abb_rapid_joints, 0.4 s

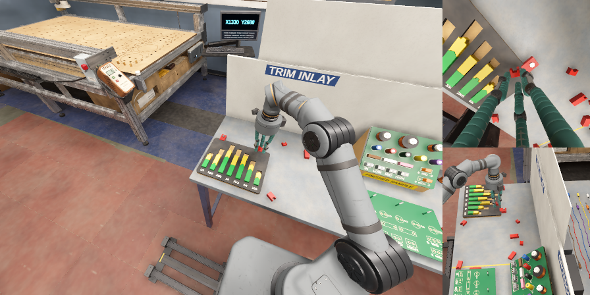R joints 41 -80 51 52 -27 91 101, 558 198 58, 1 0 -100, 100 2 1, 27. Torso joints 698. Base. Camera 12 196 673, 60 23 -77, 35 -94 0
MoveAbsJ [41.0,-79.8,51.4,51.8,-27.3,90.8,101.1], vmax, fine, tool0;
g_MoveTo 26.8;
Set_torso [697.5];
Set_base [0.0,0.0,0.0];

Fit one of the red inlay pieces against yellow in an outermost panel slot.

MoveAbsJ [27.1,-73.9,51.8,51.1,-26.8,91.2,62.2], vmax, fine, tool0;
g_MoveTo 24.0;
Set_torso [698.4];
Set_base [0.0,0.1,0.0];
